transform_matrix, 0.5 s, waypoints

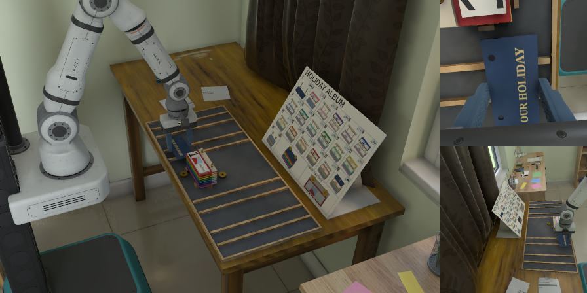R 422 -37 44, 0 0 -100, -100 1 0, 57. Camera -32 -1389 1112, 32 73 -60, 92 -40 1
matrix: -0.008 -1.000 -0.002 0.422 -1.000 0.008 0.001 -0.037 -0.001 0.002 -1.000 0.044; gripper: 0.057

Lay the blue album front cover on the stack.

matrix: -0.008 -1.000 -0.001 0.434 -1.000 0.008 0.000 -0.099 0.000 0.001 -1.000 0.101; gripper: 0.042
